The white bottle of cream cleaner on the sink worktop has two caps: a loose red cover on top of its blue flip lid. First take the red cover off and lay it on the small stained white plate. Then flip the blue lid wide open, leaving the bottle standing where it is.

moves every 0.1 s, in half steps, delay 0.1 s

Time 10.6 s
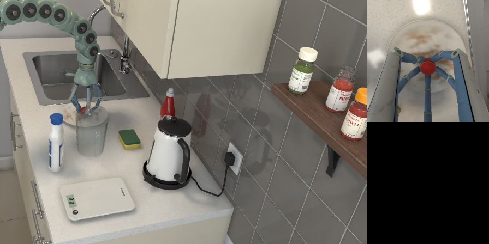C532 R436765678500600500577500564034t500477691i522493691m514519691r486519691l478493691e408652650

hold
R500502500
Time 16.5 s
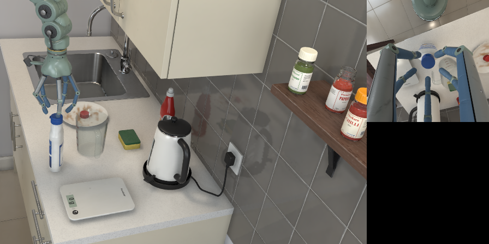C532 R426713591500600500577500564058t500465691i533489692m521528692r479529692l467489692e392596600

hold
hold
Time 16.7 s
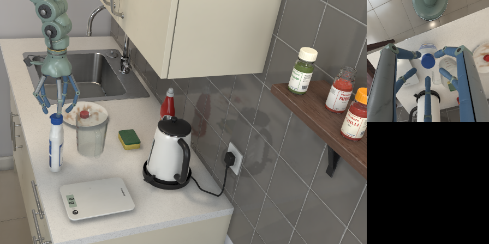C532 R426713591500600500577500564058t500465691i533489692m521528692r479529692l467489692e392596600

hold
R503518500
R503534500500502500500
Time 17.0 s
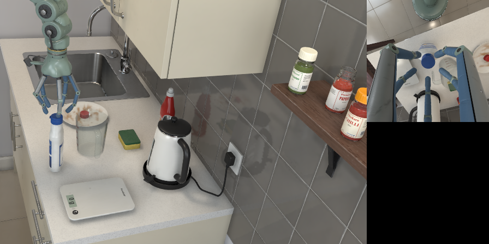C532 R426713591500600500577500564058t500465691i533489692m521528692r479529692l467489692e392596600

R501538498
R499530502500502500500
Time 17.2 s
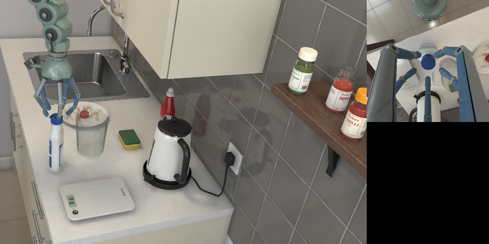C532 R427717591500600500577500563058t500465691i533489692m521528692r479529692l467489692e394598600

R499518502
hold
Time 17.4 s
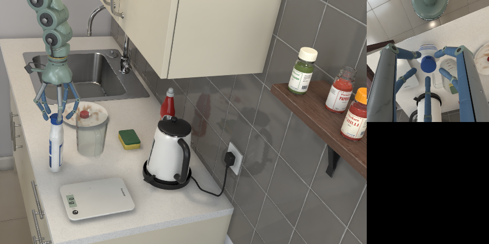C532 R426720591500600500578500563058t500465691i533489692m521528692r479529692l467489692e395600600

R501500498
hold
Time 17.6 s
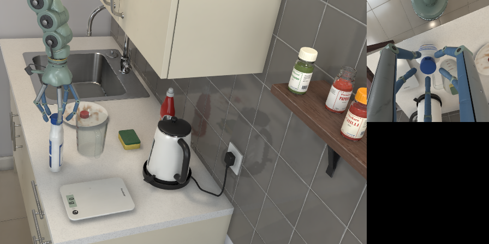C532 R426721591500600500578500563058t500465691i533489692m521528692r479529692l467489692e396601600

hold
hold
Rt500505500i494502500m496495500r504495500l506502500
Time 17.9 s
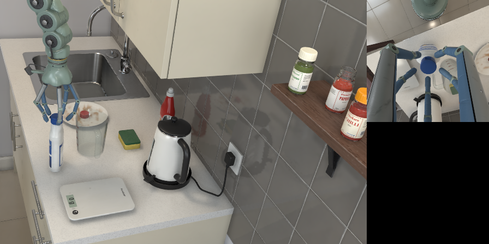C532 R426721591500600500578500563058t500465691i533489692m521528692r479529692l467489692e396601600

Rt500511500i489504500m493490500r507491500l511504500
Rt500512500i488504500m493490500r507490500l512504500
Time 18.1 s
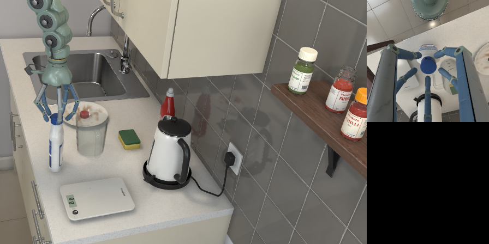C532 R426721591500600500578500563055t500466691i532490692m520527692r480527692l468490692e396601600

Rt500512500i488504500m493490500r507490500l512504500
Rt500502499i494502498m496495498r503496498l504501498
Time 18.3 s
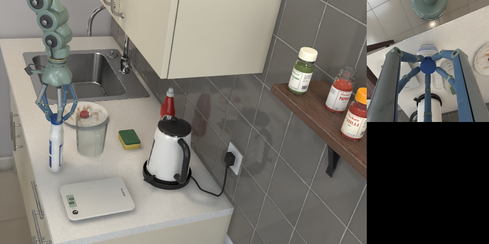C532 R426721591500600500578500563038t500475691i524492692m515521692r485520692l477492692e396601600

Rt500507496i485505493m491487493r508489494l512504494
Rt500515493i476508489m485479489r514482490l521507490
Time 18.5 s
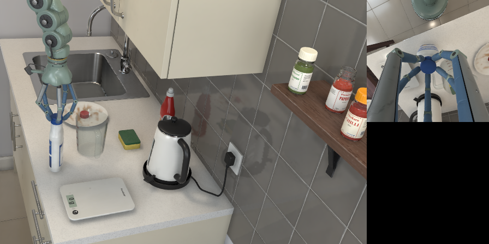C532 R426721591500600500578500563037t500476692i524492693m515520692r486519692l477493692e395600600

Rt500514495i478507491m486481491r513483492
hold
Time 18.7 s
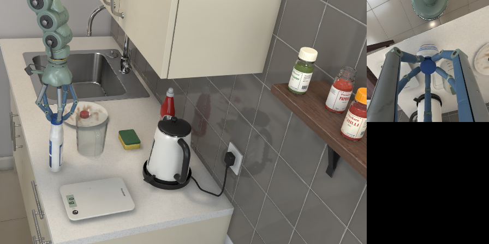C532 R426721591500600500578500563035t500476690i523493691m514519691r486519691l478493691e396601600

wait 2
R506498499499500514500
R510496500498500529500
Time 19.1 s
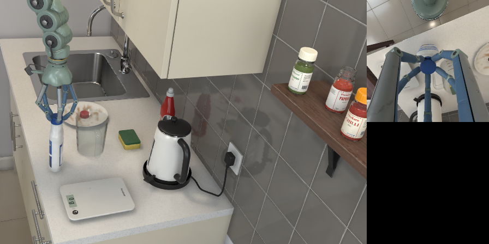C532 R426721591500600500578500563035t500476691i523493691m514519691r486519691l478493691e396601600

R512496502499500537500t500515495i477507491m486480491r513482492l521507492
R509494502499500537500t500514495i478507491m487482491r512484492l520506492
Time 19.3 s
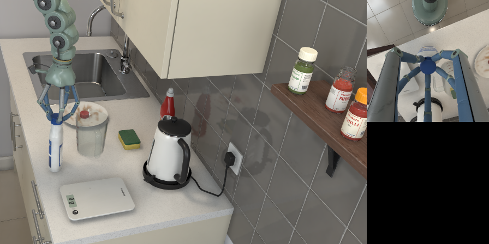C532 R427721591490599499577508563035t500476691i523493691m514519691r486519691l478493691e401604600

R508496499499500530500t500516494i475508490m485479490r514481491l523507491
R510496497500500523500t500513495i478507491m487481491r512484492l520506492
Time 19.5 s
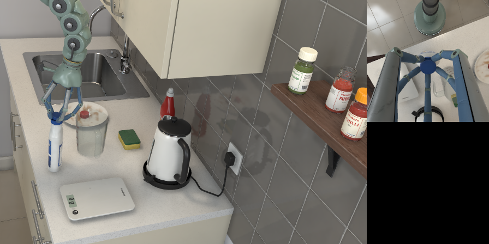C532 R427720591479598498576517563035t500477691i523493691m514519691r486519691l478493691e408608599

R503498500500500513500m487481492
Rm487481492
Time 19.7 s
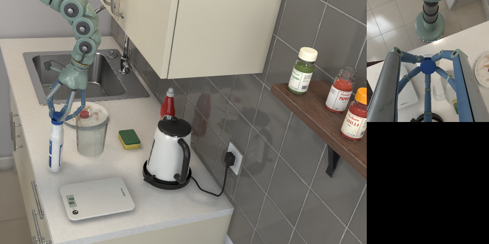C532 R427720591467594498573527563035t500477690i523493691m514519691r486519691l478493691e413612596

Rt500516494i475508490m485479490r514481491l523507491
R500498500t500513496i478507492m487481492r512483493l520506493
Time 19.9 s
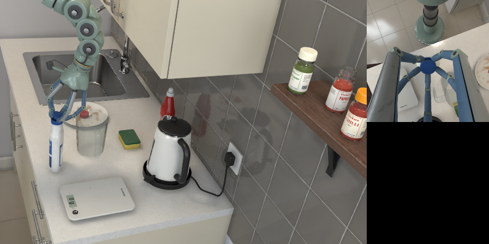C532 R427720591466594498573528563035t500477690i523493691m514519691r486519691l478493691e414614596

Rt500511496i482506493m490485493r510486494l516505494
Rt500504499i494502498m496495498r503495498l506502498
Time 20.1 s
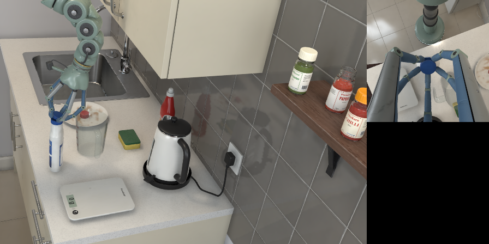C532 R427720591466594498573528563035t500477690i523493691m514519691r486519691l478493691e414613596

Rt500499500i501500500m500501500r500501500l499500500
Rt500499500i501500500r499501500
Rt500498500i501500500m501501500r499501500l498499500
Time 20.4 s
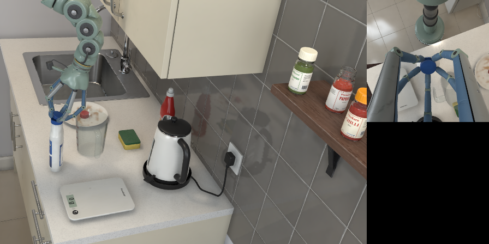C532 R427719591466594498573528563037t500476691i524492691m515520691r486520691l477493691e414613595

Rt500498500i502499500m501501500r499502500l498499500
Rt500494500i506498500m504505500r497505500l494498500
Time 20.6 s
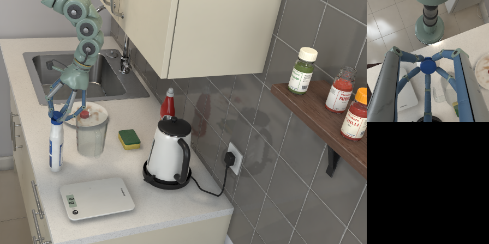C532 R428719591466594498573528563039t500474691i525492691m516521692r485521691l476492691e414613596

Rt500489500i512496499m507509499r493509500l489496500
Rt500484500i515495499m509512499r491513500l485495500
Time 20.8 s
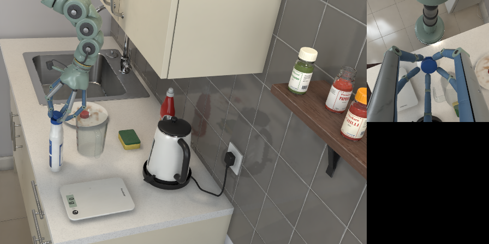C532 R427719591466594498573528563042t500473691i527491692m516522692r484522691l475492691e414613596

Rt500484500i514495500m509512500r490513500l484495500
hold
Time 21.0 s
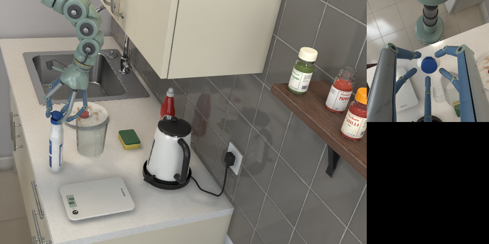C532 R428719591466594498573528563064t500462691i537488691m522531691r478530691l465489691e414613595

hold
R499502502501500498500
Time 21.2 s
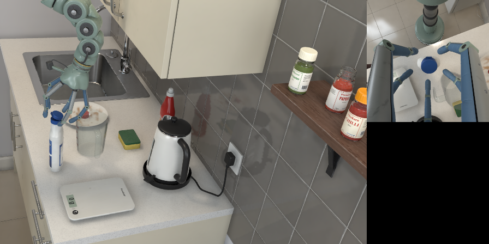C532 R428719591466594498573528563081t500453691i545485691m527538691r473538691l456486691e414613596

R498506506501500486500t500500501
R496508512501500473500
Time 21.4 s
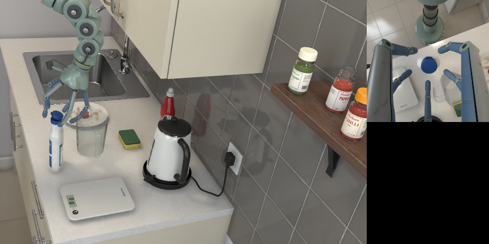C532 R428719591466594498573528563083t500452691i546485691m528538691r472539691l454485691e413613596

R498504519500500464500
R500502523501500463500
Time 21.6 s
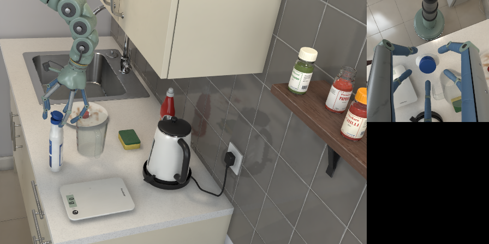C532 R428721592475597499575520563084t500452692i546485691m528538691r472539691l454485691e409609598

R503496522501500463500
R503488518502500466500
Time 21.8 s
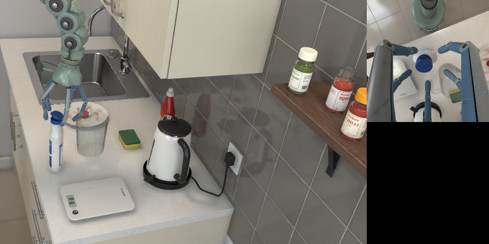C532 R429721595488599499577509563083t500452692i546485691m528538691r472539691l454485691e402605602

R503478512501500470500
R506470505500500474500
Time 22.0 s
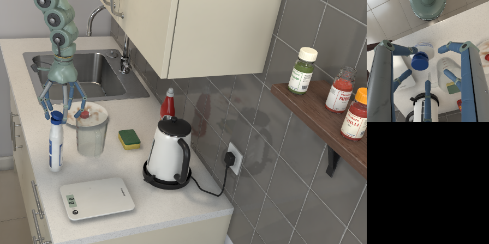C532 R430720597502600500578499563083t500452692i546485691m528538691r472539691l454485691e396601604

R513470503500500484500
R522472502
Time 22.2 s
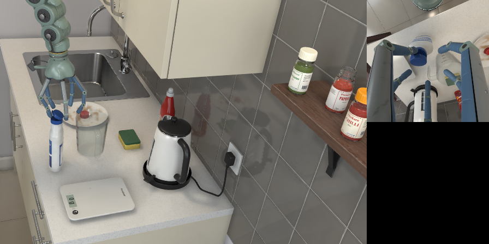C532 R431717598511599501577491563084t500452692i546485691m528538691r472539691l454485691e391597604

R532476502
R534482502
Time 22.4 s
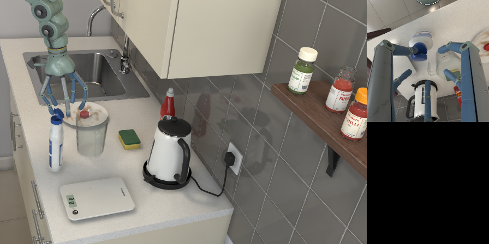C532 R433714598514599500577489563084t500452692i546485691m528538691r472539691l454485691e389596604

R538490500
R542496502
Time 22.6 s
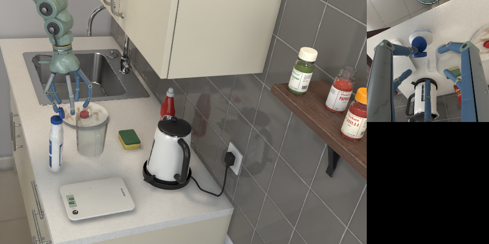C532 R436712598514599500577489563084t500452692i546485691m528538691r472539691l454485691e391596605

R537504501
R534510502
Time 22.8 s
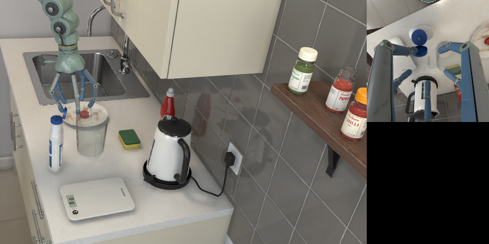C532 R441712598513599500577490563084t500452692i546485691m528538691r472539691l454485691e394597605

R527516501
R519516502
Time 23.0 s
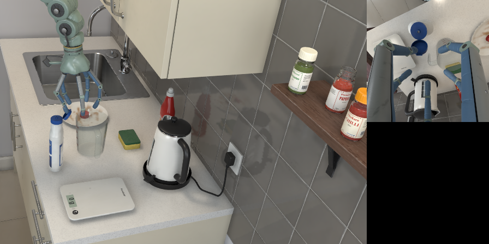C532 R445712598513599500577490563084t500452692i546485691m528538691r472539691l454485691e397599604

R510510500
hold
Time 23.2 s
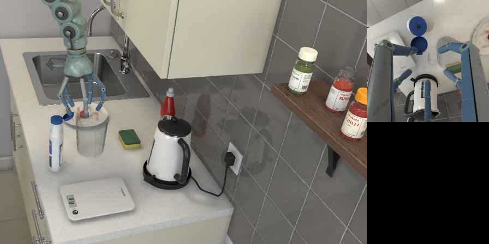C532 R447714599513599500577490563084t500452692i546485691m528538691r472539691l454485691e399600604

hold
hold
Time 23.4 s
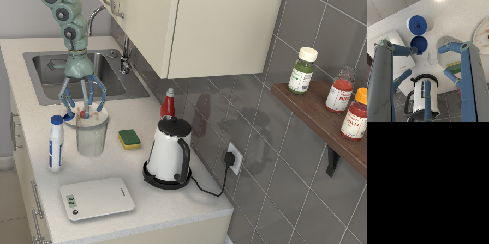C532 R448715599513599500577489563083t500452692i546485691m528538691r472539691l454485691e399601604

R492468501e479480507
R480434499e460458509
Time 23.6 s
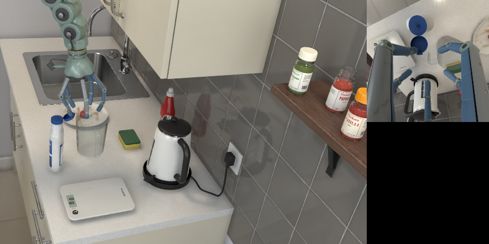C532 R447714599513599500577489563083t500452692i546485691m528538691r472539691l454485691e399601604

R466410498e444442506
R463408499e441440504
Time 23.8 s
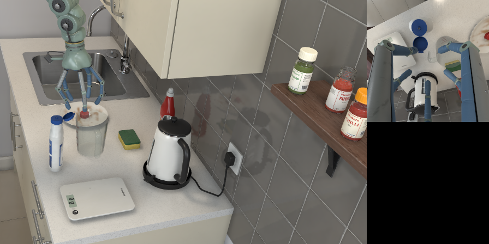C532 R445706598514599500577489563083t500452692i546485691m528538691r472539691l454485691e395596605

R466424498e449450503
R470446499e465466503
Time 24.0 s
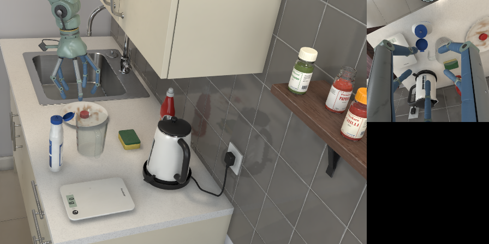C532 R441696598515599500577488563083t500452692i546485691m528538691r472539691l454485691e388590605

R483472499
hold
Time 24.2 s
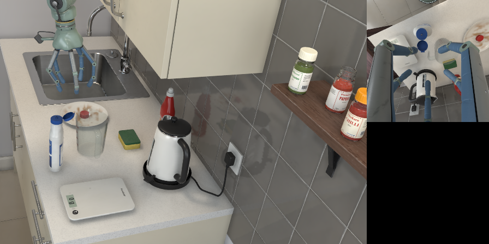C532 R438691598515599500577488563083t500452692i546485691m528538691r472539691l454485691e384586606

hold
hold
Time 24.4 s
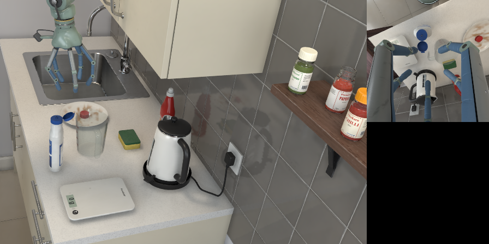C532 R438691598514599500577489563083t500452692i546485691m528538691r472539691l454485691e383585606

hold
hold
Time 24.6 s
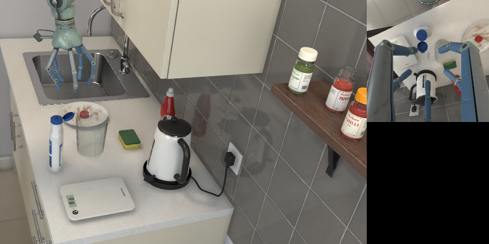C532 R438691598514599500577489563083t500452692i546485691m528538691r472539691l454485691e383585606

hold
hold
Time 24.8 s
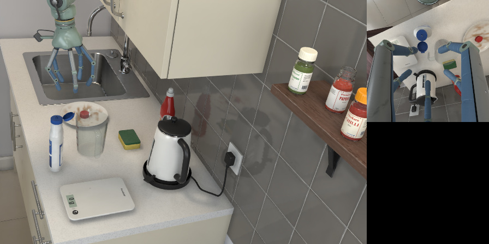C532 R438691598514599500577489563083t500452692i546485691m528538691r472539691l454485691e383585606

hold
hold
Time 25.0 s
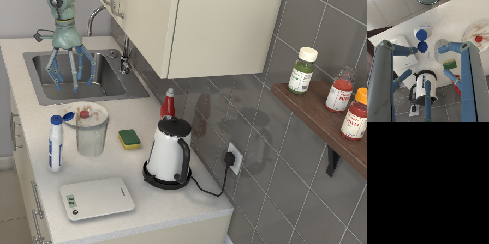C532 R438691598514599500577489563083t500452692i546485691m528538691r472539691l454485691e383585606

hold
hold
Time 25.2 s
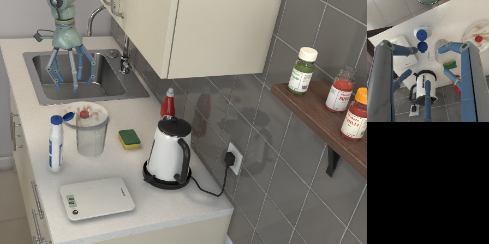C532 R438691598514599500577489563083t500452692i546485691m528538691r472539691l454485691e383585606

done
